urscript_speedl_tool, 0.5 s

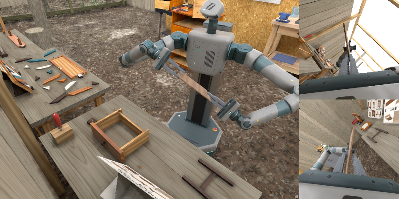R 174 551 929, 74 39 -54, -57 79 -21, 30. L 327 644 856, -80 -48 36, 57 -80 21, 5. Base. Camera 911, 0 62 79, 100 0 0

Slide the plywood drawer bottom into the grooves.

speedl(in_tool([-0.015, -0.081, -0.173, -0.12, -0.07, 0.00]), a=5) # right
rq_move(196) # right
speedl(in_tool([-0.013, -0.017, 0.016, 0.06, 0.07, -0.01]), a=5) # left
rq_move(255) # left
set_base([0.000, 0.000, 0.000])
